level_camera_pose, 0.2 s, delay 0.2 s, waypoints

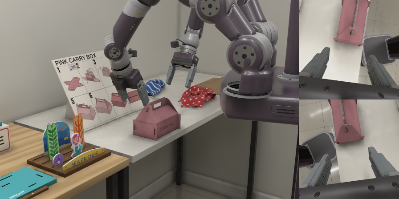R 116 397 1645, -29 87 -40, -82 -1 58, 80. L -49 397 1413, 28 87 41, 82 0 -57, 80. Base. Camera 561, 0 27 96, 100 0 0
R529599661471587460418499558080 L488599603528587541582500443080 B500500500

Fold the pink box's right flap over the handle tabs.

done
